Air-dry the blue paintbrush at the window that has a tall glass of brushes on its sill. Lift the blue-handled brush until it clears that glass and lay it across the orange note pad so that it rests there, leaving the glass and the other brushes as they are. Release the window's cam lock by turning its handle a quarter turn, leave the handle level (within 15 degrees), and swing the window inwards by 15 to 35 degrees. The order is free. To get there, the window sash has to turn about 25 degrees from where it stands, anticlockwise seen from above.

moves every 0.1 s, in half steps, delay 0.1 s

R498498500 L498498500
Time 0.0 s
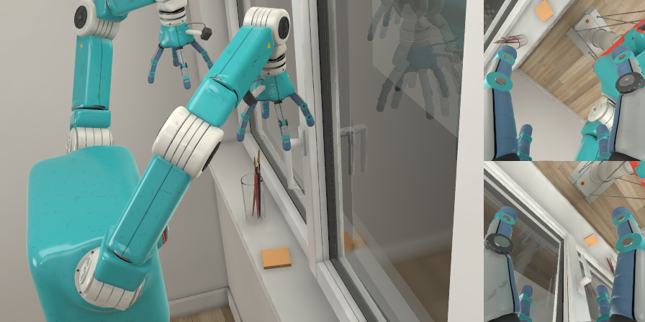C530 R499668562499600500476500597126t500427623i572500623m500572623r428500623e462640506 L447666638500600500525500403126t500573623i573500623m500427623r427500623e393641677

E510503
E536512
E569523
E598533
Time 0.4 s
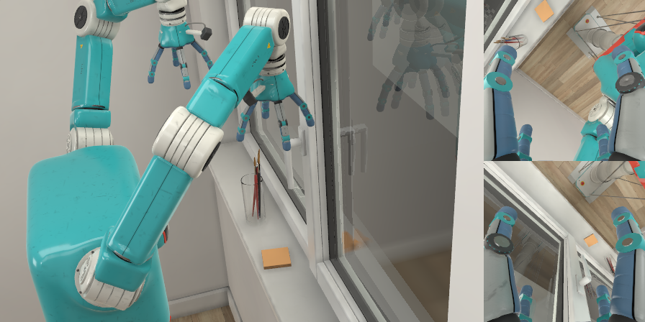C530 R499668562499600500476500597126t500427623i572500623m500572623r428500623e462640506 L447666638500600500525500403126t500573623i573500623m500427623r427500623e393641677

E612538
E606536
E581527
E547516
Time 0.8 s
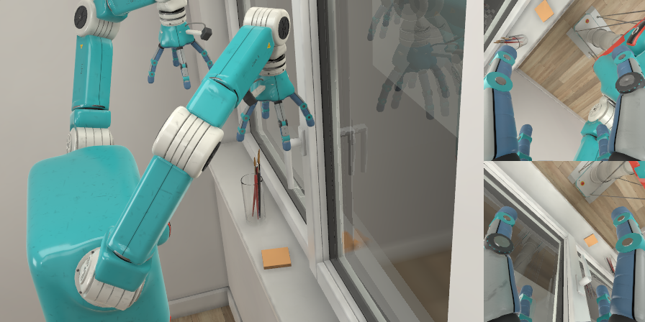C530 R499668562499600500476500597126t500427623i572500623m500572623r428500623e462640506 L447666638500600500525500403126t500573623i573500623m500427623r427500623e393641677

hold
hold
hold
hold
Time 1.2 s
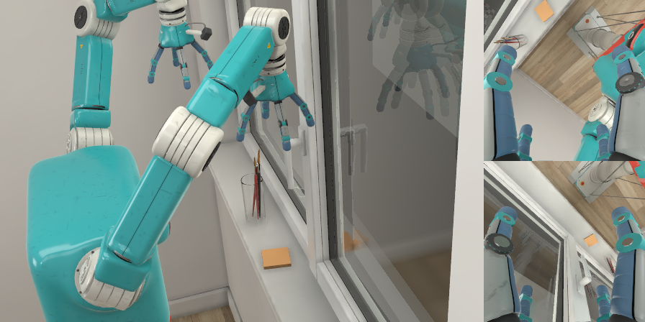C530 R499668562499600500476500597126t500427623i572500623m500572623r428500623e462640506 L447666638500600500525500403126t500573623i573500623m500427623r427500623e393641677

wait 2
L506514511500484497500t500493500i493500500m500507500r507500500e505512515
L514528523500468494500t500488500i488500500m500512500r512500500e503520527
L517534529501462493500t500488500i488500500m500512500r512500500
L516534527501462493500t500491500i489500500m500511500r511500500
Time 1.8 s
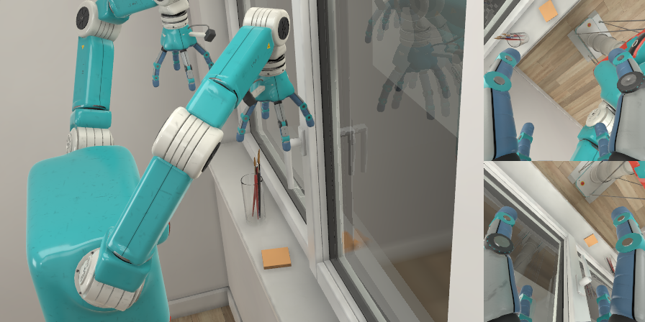C530 R499668562499600500476500597126t500427623i572500623m500572623r428500623e462641506 L448669641502600500536499407119t500566624i566500624m500434624r434500624e393643680

L515536525501462493500t500494500i489500500m500511500r511500500e500520524
L515534525501464493500t500495500i489500500m500511500r511500500e503522527
L518534527501464493500t500495500i489500500m500511500r511500500e498516520
L517534529501462493500t500494500i489500500m500511500r511500500
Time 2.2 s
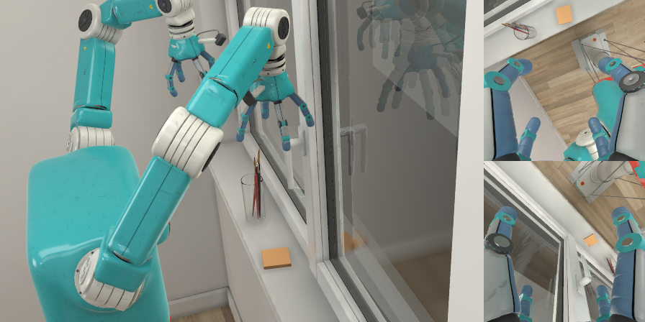C530 R499668562499600500476500597126t500427623i572500623m500572623r428500623e462640506 L452677646507600502560497420096t500556624i553500623m500447624r447500624e393647685

L516534527501462493500t500493500i489500500m500511500r511500500
L515534525501462493500t500492500i488500500m500512500r512500500
L515534525501462493500t500491500i488500500m500512500r512500500e505520518
L516536528501464493500t500491500i488500500m500512500r512500500
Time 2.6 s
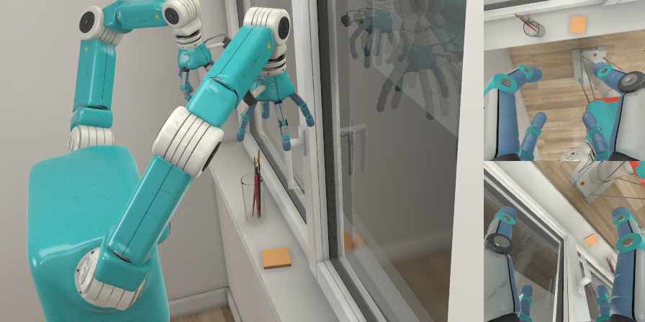C530 R499668562499600500476500597126t500427623i572500623m500572623r428500623e462640506 L457685653511599505580494441076t500549624i541500624m500459624r459500624e392649688

L518536527500464494500t500489500i487500500m500513500r513500500
L517534526500462494500t500488500i487500500m500513500r513500500
L515534525501462493500t500487500i487500500m500513500r513500500
L515534525502464491500t500487499i493500499m500507499r507500499
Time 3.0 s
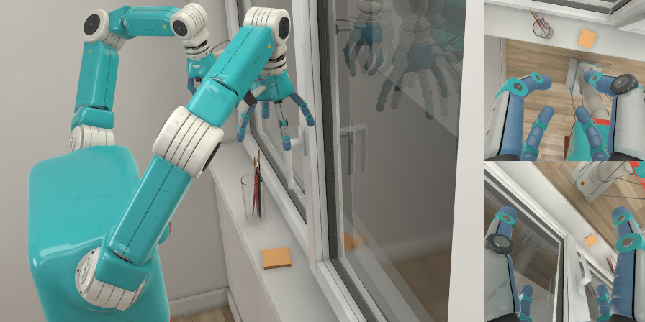C530 R499668562499600500476500597126t500427623i572500623m500572623r428500623e462641506 L461694659514599509593490466049t500536624i527500624m500473624r473500624e393653691

L516534528501464493500t500487499i493500499m500507499r507500499
L516534528501462493500t500493500i497500499m500503499r503500499e509514511
L517534526501462493500t500494497i487500495m500513495r513500495e512514511
L517534526501462493500t500498500i498500500m500502500r502500500
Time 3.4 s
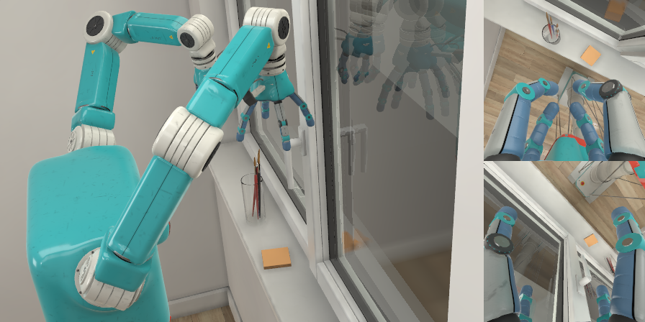C530 R499668562499600500476500597126t500427623i572500623m500572623r428500623e462641506 L465702664516598514599485493026t500521623i518500623m500482623r482500623e394655693

L517534526501462493500t500496499i495500498m500505498r505500498
L517534526501464493500t500489496i488500493m500512493r512500493
L517534526501464493500t500497501i503500502m500497502r497500502
L517534526501462493500t500497499i495500498m500505498r505500498
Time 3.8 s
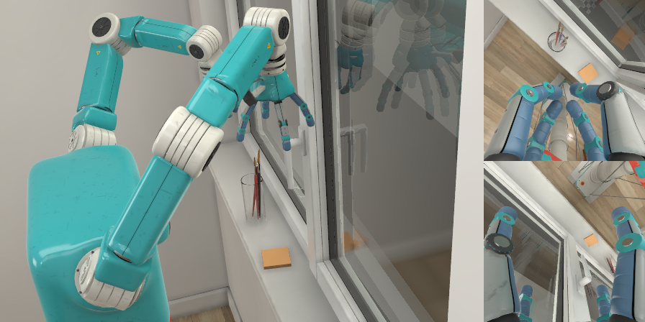C530 R499668562499600500476500597126t500427623i572500623m500572623r428500623e462640506 L469710670516597519596480521013t500516621i510500620m500490620r490500620e396657695

L517534526501462493500t500504503i509500504m500492504r491500504
L517534526501464493500
L520538529501464493500i507500503r493500503
L522542533501464493500e527516506
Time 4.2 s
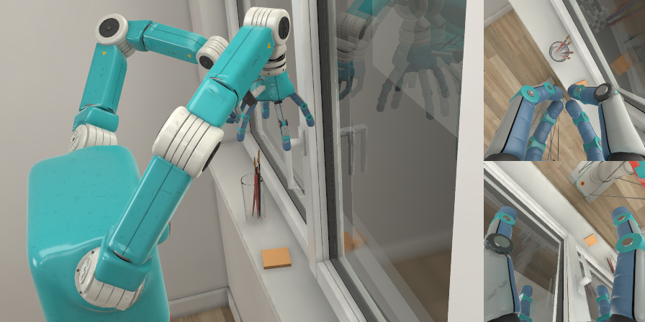C530 R499668562499600500476500597126t500427623i572500623m500572623r428500623e462640506 L473718676515596523585475547015t500515622i513500622m500487622r487500622e400659695

L526546534501468496500
L532550537501472496500
L534550536501482496500
L533550535500492497500
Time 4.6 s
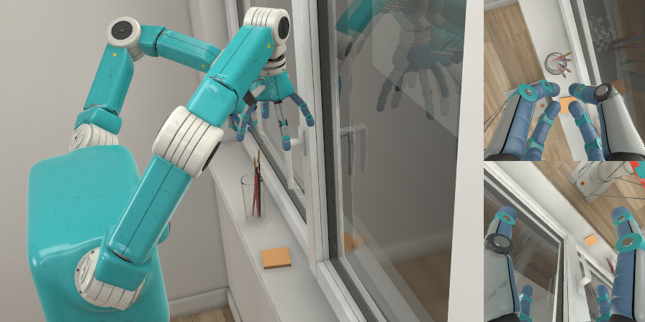C530 R499668562499600500476500597126t500427623i572500623m500572623r428500623e462640506 L479729684512595527570472566019t500516623i516500623m500484623r484500623e407662695

L530548535
L529544531
L518526519
hold
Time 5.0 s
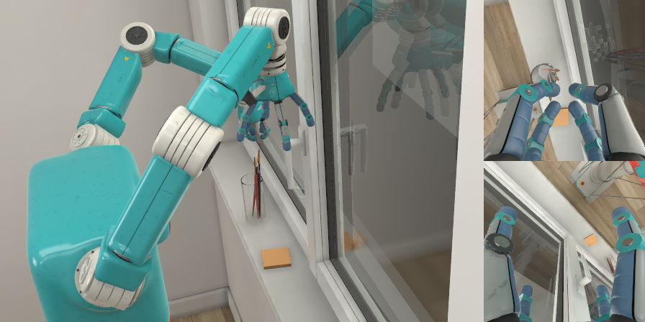C530 R499668562499600500476500597126t500427623i572500623m500572623r428500623e462640506 L486740691512595527567472569019t500516623i516500623m500484623r484500623e414666696

hold
L496496499
hold
hold
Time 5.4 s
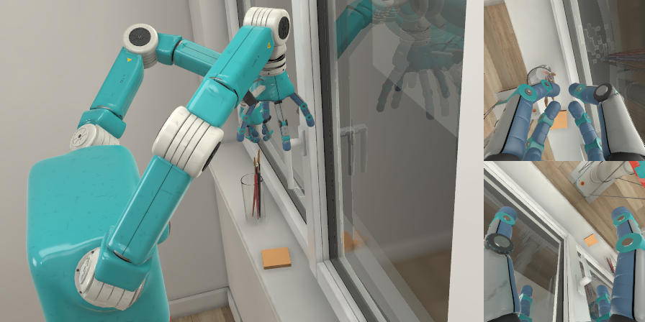C530 R499668562499600500476500597126t500427623i572500623m500572623r428500623e462640506 L487741692512595528567471568019t500516623i516500623m500484623r484500623e414667696

hold
L499494499
hold
hold
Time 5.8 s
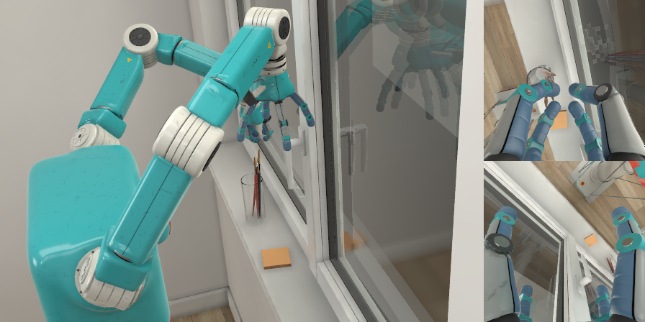C530 R499668562499600500476500597126t500427623i572500623m500572623r428500623e462640506 L487741692512595528567472568019t500516623i516500623m500484623r484500623e414667696

L497498500
hold
L496504499
L493516499
L490526502
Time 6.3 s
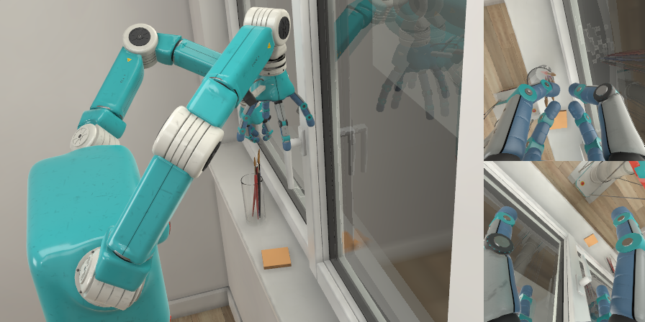C530 R499668562499600500476500597126t500427623i572500623m500572623r428500623e462640506 L487741692512595528567471568019t500516623i516500623m500484623r484500623e414667696

L492528503
L493528502
L492528500e503518508
L493528499e502526513
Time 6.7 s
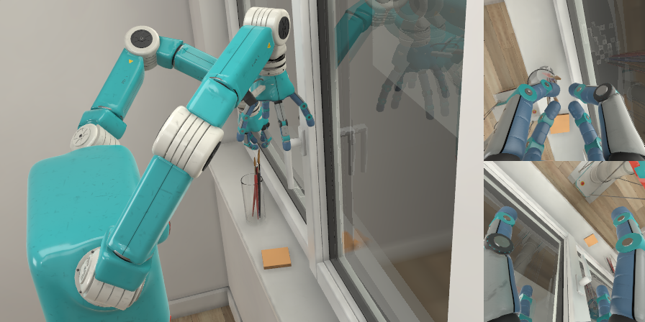C530 R499668562499600500476500597126t500427623i572500623m500572623r428500623e462640506 L486748693512595527567472568019t500516623i516500623m500484623r484500623e415669697

L494530500e505526512
L496532502
L496534499
L496534499
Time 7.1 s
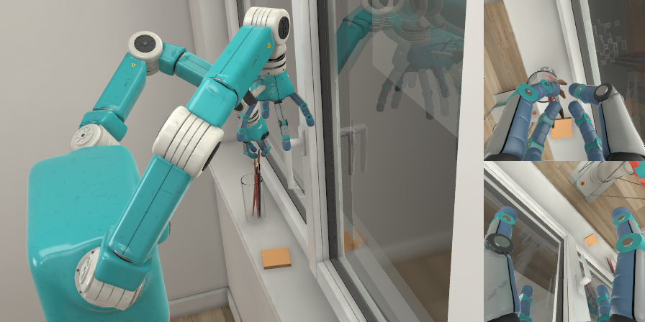C530 R499668562499600500476500597126t500427623i572500623m500572623r428500623e462640506 L485755693512595527567472568019t500516623i516500623m500484623r484500623e415674699

L494536500
L496530499
hold
L499500499
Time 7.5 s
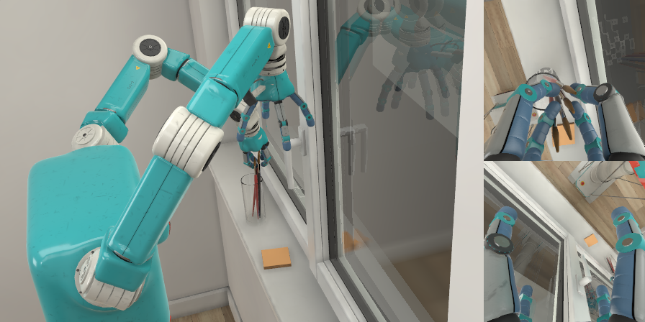C530 R499668562499600500476500597126t500427623i572500623m500572623r428500623e462640506 L484763693512595527567472569019t500516623i516500623m500484623r484500623e418677700

hold
Lt500495500i495500500m500504500r505500500
hold
Lt500495500i495500500m500505500r505500500
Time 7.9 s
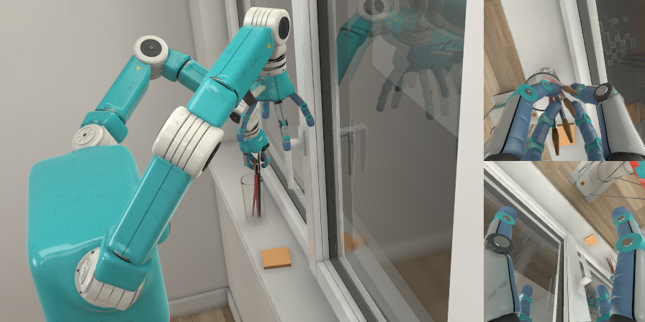C530 R499668562499600500476500597126t500427623i572500623m500572623r428500623e462640506 L484763692512595527567472568018t500516623i516500623m500484623r484500623e418677700

Lt500495500i494500500m500505500r506500500
Lt500495500i499500500m500505500r505500500
Lt500494500m500505500r506500500
Lt500494500m500505500r506500500
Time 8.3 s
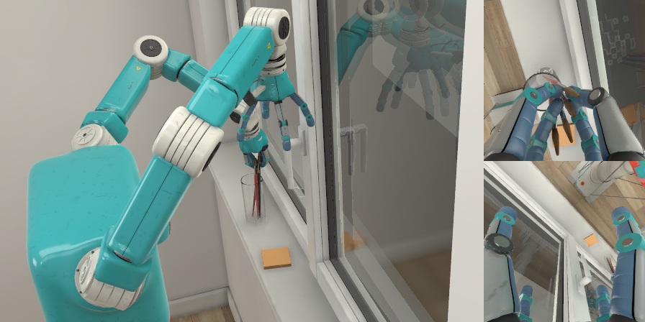C530 R499668562499600500476500597126t500427623i572500623m500572623r428500623e462640506 L484763692512595527567472568007t500510624i513500625m500490623r490500624e418677700

Lt500497498i493500497m500504498r504500498
Lt500493495i487500494m500510494r509500494
Lt500491493i486500493m500513491r511500492
Li488500494m500512492r510500493
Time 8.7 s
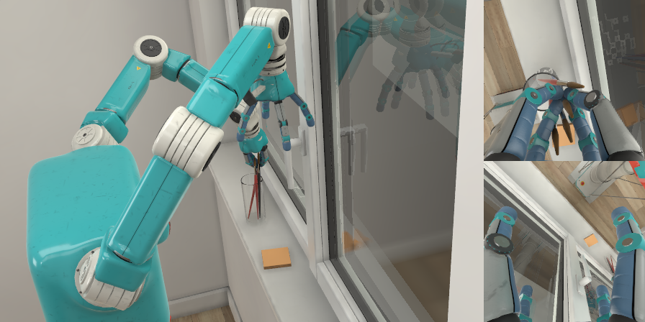C530 R499668562499600500476500597126t500427623i572500623m500572623r428500623e462640506 L484763692512595527567472568003t500508624i510500623m500492624r494500623e418677700

Lt500492495
hold
hold
hold
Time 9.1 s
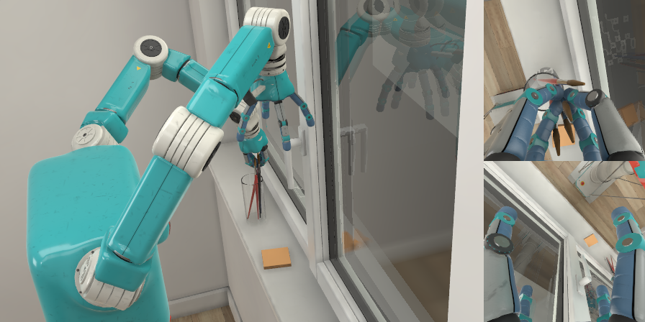C530 R499668562499600500476500597126t500427623i572500623m500572623r428500623e462640506 L484763692512595527567472568002t500507623i510500623m500492622r494500622e418677700

L500482500t500491495i487500493m500512493r510500494
L500462500m500513493
L501434499i486500493r511500494
L504412498i486500492m500513492
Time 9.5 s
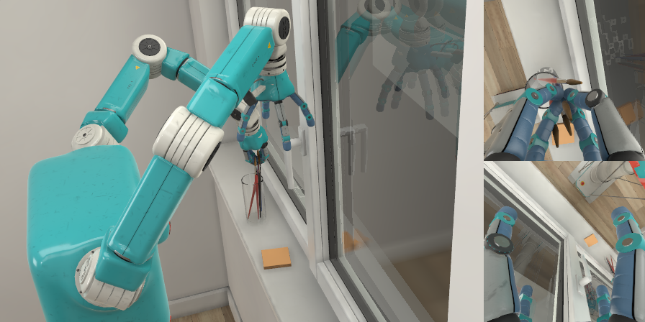C530 R499668562499600500476500597126t500427623i572500623m500572623r428500623e462640506 L484760693512595527567472569002t500507623i510500623m500492622r494500622e416676700

L506400500t500490494m500514492r511500493e481466488
L506400500r512500493
L506400497i485500492
L504400498
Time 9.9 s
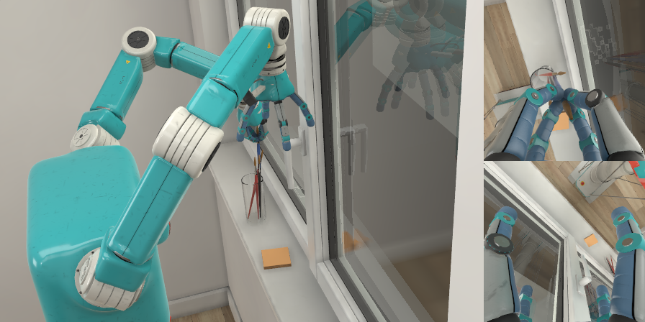C530 R499668562499600500476500597126t500427623i572500623m500572623r428500623e462641506 L486740693513595528567471568001t500507623i510500623m500492622r495500622e412669698

L501396499t500489494i485500491m500515491
L500392497i484500491
L498392496m500516490r513500492e496466478
L498398496i484500490
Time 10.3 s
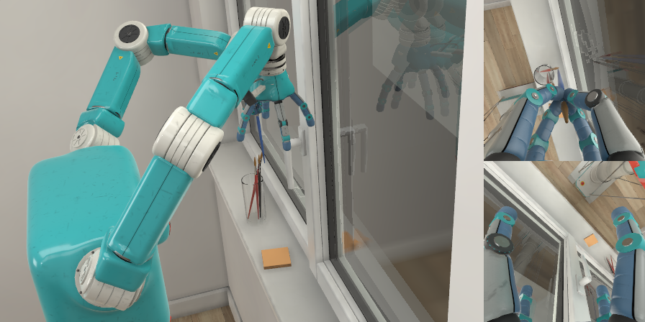C530 R499668562499600500476500597126t500427623i572500623m500572623r428500623e462641506 L487717693513595528567471569001t500507623i509500623m500492623r495500622e410664696

L498436496500500500500
L499478499
L499496501
hold
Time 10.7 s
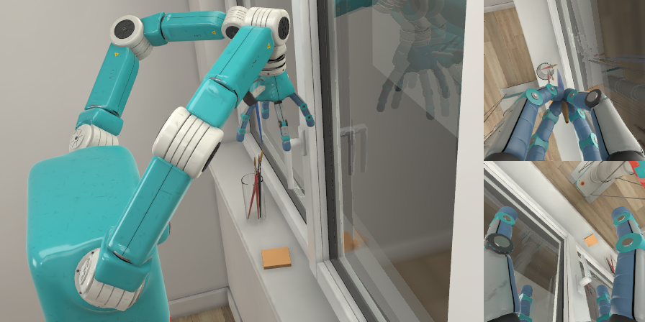C530 R499668562499600500476500597126t500427623i572500623m500572623r428500623e462641506 L487704692512595528567471569001t500507623i509500623m500492622r495500622e410660692

L500498492503500500500
L500498452508500500500
L504498412517500499500
L506504392521498497500
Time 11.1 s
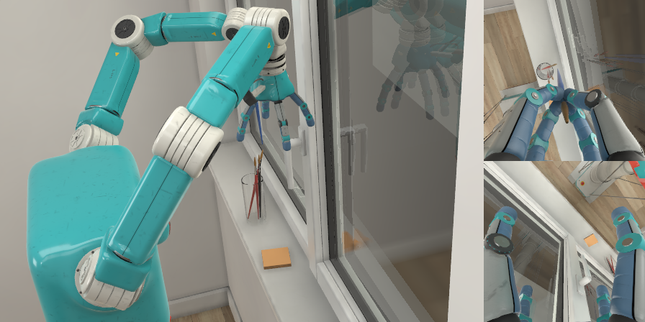C530 R499668562499600500476500597126t500427623i572500623m500572623r428500623e462641506 L487704688513594530567469568001t500507623i509500623m500492622r495500622e411659691

L505514389523498499500e544466442
L505534402523498499500
L504556415523498499500
L504580433521500500500
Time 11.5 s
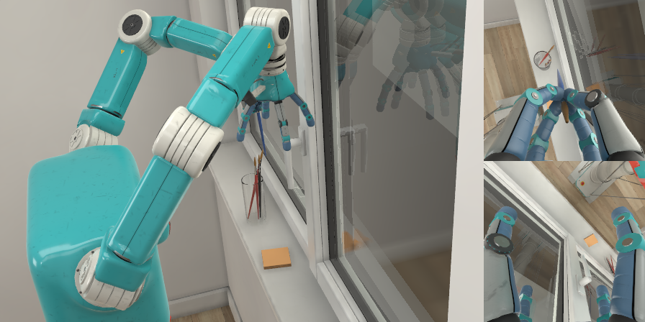C530 R499668562499600500476500597126t500427623i572500623m500572623r428500623e462640506 L488708666514588546566457562001t500507623i509500623m500492622r495500622e420652679

L504592447520500499500
L502596453520498499500
L500596455521498497500e570526434
L502596456521500497500e570534428
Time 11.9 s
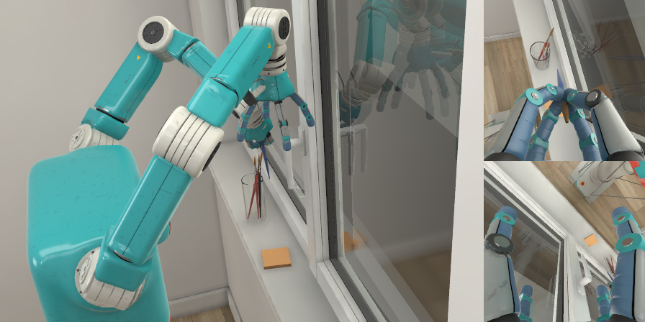C530 R499668562499600500476500597126t500427623i572500623m500572623r428500623e462640506 L489727653514579559565448555001t500507623i509500623m500492622r495500622e434655667

L503598455520500499500e573548428
L503598455518500498500e571560424
L502598456518500498500
L502596456520500499500t500489493m499516490r512499493
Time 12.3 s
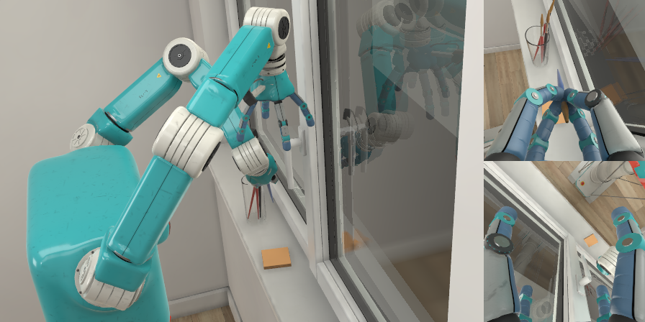C530 R499668562499600500476500597126t500427623i572500623m500572623r428500623e462640506 L490749643514569571564439547001t500507623i509500623m500492622r495500622e450665651

L502596459520500499500
L501592466515500498500
L500586476510500498500
L501576484
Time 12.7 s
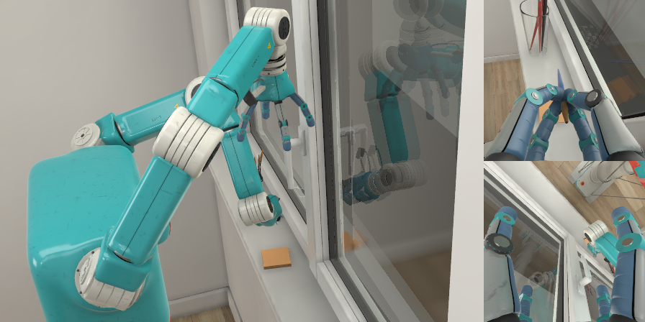C530 R499668562499600500476500597126t500427623i572500623m500572623r428500623e462640506 L490770635515559580563433538001t500507623i509500623m500492623r495500622e461683634

L498568487
L498562485
L498560482
L498560482m499516490r512499493
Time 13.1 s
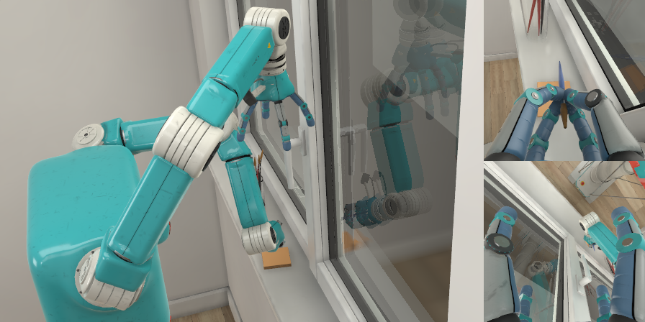C530 R499668562499600500476500597126t500427623i572500623m500572623r428500623e462640506 L490787632515557581563432537001t500507623i509500623m500492623r494500622e464698628

Re499500499 L498560482t500490494m499517489r512499492e502570491
L498556485t500492496i486499493m499515491r510499494e500566497
L498550487t500494497i489499495m499513492r508499496e497554492
L500538492i489499495m498514492r508499496e496540496
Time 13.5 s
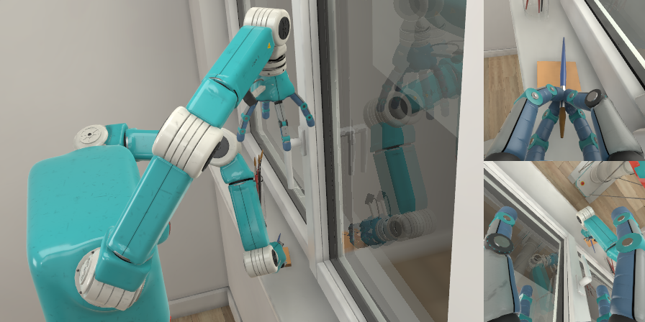C530 R499668562499600500476500597126t500427623i572500623m500572623r428500623e462640506 L490799628514557581563432537001t500506622i509500622m500492623r494500623e464712626

L498526496i489499494m498514491r509499495e497532503
L497512500i489499495m498515491r509499495e499518507
Li489499494m498515490r510498494
Lt499494497i490498495m498515490r510498494
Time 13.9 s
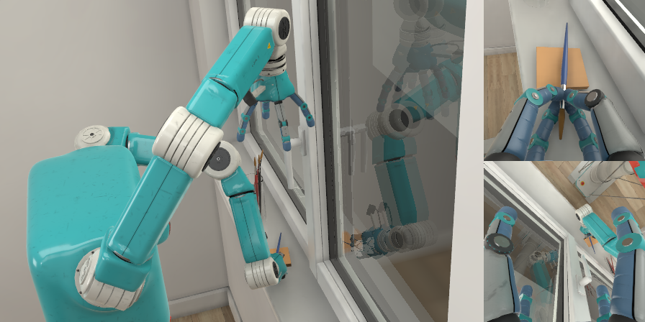C530 R499668562499600500476500597126t500427623i572500623m500572623r428500623e462640506 L490807627515557581563432537002t500506622i509500622m500491624r493500623e463719625

Li490498495m498516490r510498494
Lt500496498i492499496m498512493r507499496
Lt500499499i497500499m499504498r503500499
Lt500501500i501500500m500499500r499500500
Lt500502500i502500500m500498500r498500500
Lt500503500i503500500m500497500r497500500
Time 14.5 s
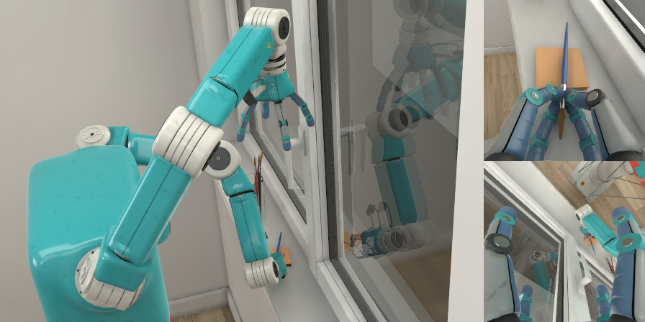C530 R499668562499600500476500597126t500427623i572500623m500572623r428500623e462640506 L490807627515557581563432537004t500507623i510500623m500490624r493500624e463719625

Lt500504500i504500500m500496500r496500500
Lt500512500i512500500m500489499r487500500
Lt500512500i510500500m500491499
hold
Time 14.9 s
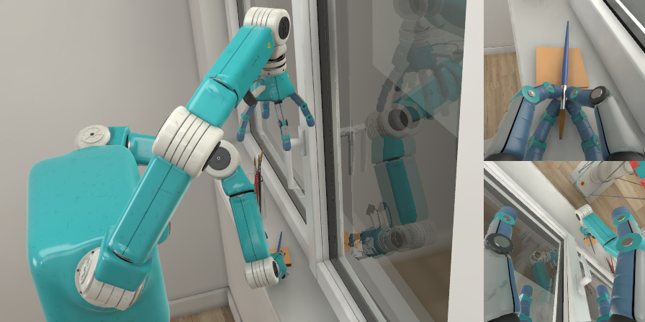C530 R499668562499600500476500597126t500427623i572500623m500572623r428500623e462640506 L490807627515557581563432537014t500512623i514500623m500485624r488500623e463719626

hold
R497500500503500500500t500504500i496500500m500496500r504500500 L499494499t500501501
R499518507515498495500t500512500i488500500m500488500r512500500 L495482493
R499536513528494490500 L492468488
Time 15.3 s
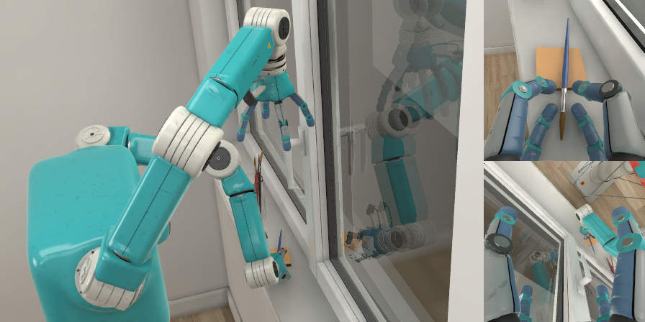C530 R499669562499600501476499597126t500428623i572500623m500572623r428500623e462640505 L490806627515557581563432537029t500521623i522500623m500479623r479500623e463719626

R498546511533492487500t500510499i490500499m500490499r510500499e517516421 L492458482
R498546514536492487500t500507499i490500499m500490499r510500499e520524421 L492452479
R498546517538494488500t500506500i489500500m500489500r511500500 L490440472
R498546517536494487500t500505500i488500500m500488500r512500500 L486428474496500502500e502452510
